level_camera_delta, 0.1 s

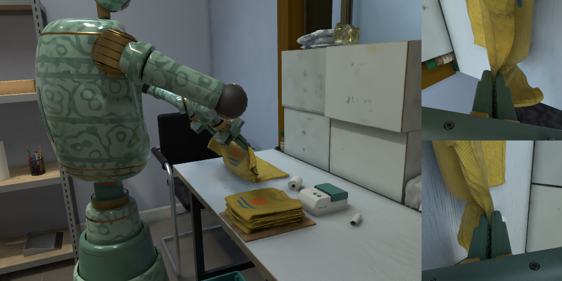R 113 323 1218, 63 73 26, 61 -68 42, 2. L 15 327 1456, 64 73 24, -77 63 10, 3. Base. Camera 1228, -1 24 97, 100 6 0

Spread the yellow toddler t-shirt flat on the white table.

R474523490500500499498 L474522490500500499498
